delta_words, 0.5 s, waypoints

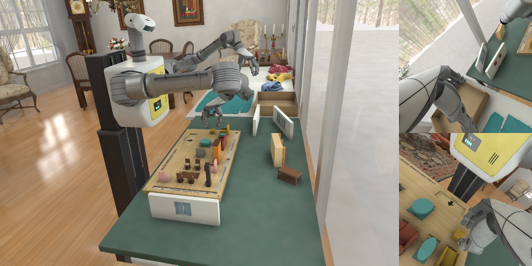R 28 528 1270, -1 100 -3, -98 0 21, 32, tips 15 26 134, 25 75 136, 7 75 135, -11 44 70. L 258 360 1654, 0 100 0, -71 0 70, 104, tips 9 10 133, 25 -112 135, 7 -113 135, -11 -113 131. Base. Camera 596, -3 41 91, 100 8 0

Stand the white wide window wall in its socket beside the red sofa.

R right 46 up 31 away 5 ccw 39 close 1t500500500i500500500m500500500r500500501 L down 1 away 1t500500500 B500500500
